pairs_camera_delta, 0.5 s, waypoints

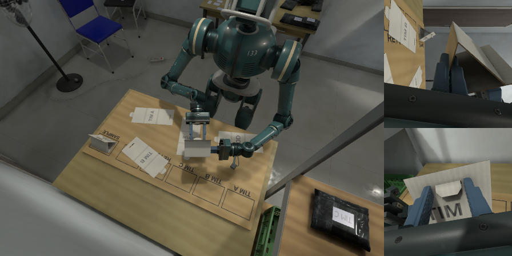R 27 47 902, 0 96 -28, -100 0 1, 46. L 58 105 944, -100 1 0, 0 -70 -71, 1. Base. Camera 1050, 0 -52 -85

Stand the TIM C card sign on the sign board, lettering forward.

R: position x=+0 y=+1 z=-3 rotation rx=-0.1 ry=+0.0 rz=+0.0 grip=+1 | L: position x=+0 y=+0 z=+1 rotation rx=-0.2 ry=+0.0 rz=+0.2 grip=-1 | base forward=+0 left=+0 turn_left=+0.0
